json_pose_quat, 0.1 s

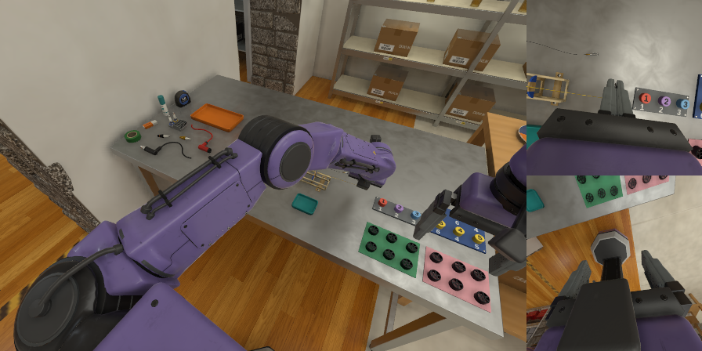R 420 -116 306, 0 0 -100, 0 -100 0, 94. L 716 50 72, 53 4 -85, 7 -100 0, 4. Camera 116 44 652, 56 37 -74, 55 -84 0
{"right": {"position": [0.420, -0.116, 0.306], "rotation": [0.000, -1.000, 0.001, 0.000], "gripper": 0.094}, "left": {"position": [0.716, 0.050, 0.072], "rotation": [0.009, -0.961, -0.035, -0.275], "gripper": 0.004}}

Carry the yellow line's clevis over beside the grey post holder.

{"left": {"position": [0.715, 0.049, 0.066], "rotation": [0.008, -0.961, -0.035, -0.276], "gripper": 0.000}}
